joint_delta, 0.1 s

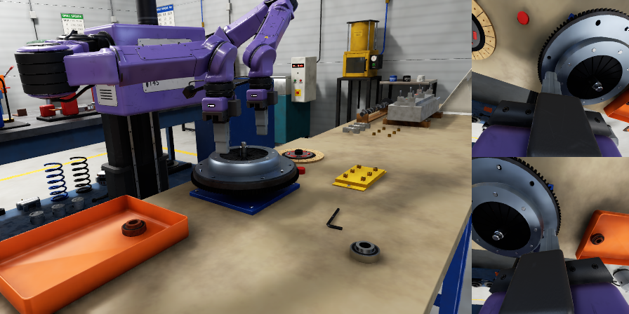R joints 82 41 95 114 -58 -113 90, 432 -104 156, 0 0 -100, 34 -94 0, 0. L joints 130 33 46 126 -53 -67 107, 384 118 151, 1 0 -100, 25 -97 0, 0. Torso joints 788. Base. Camera 983 -679 361, -64 72 -28, 76 65 -5

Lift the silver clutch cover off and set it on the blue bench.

R505490492495492514542500 L506495505511509506522500 B500500500
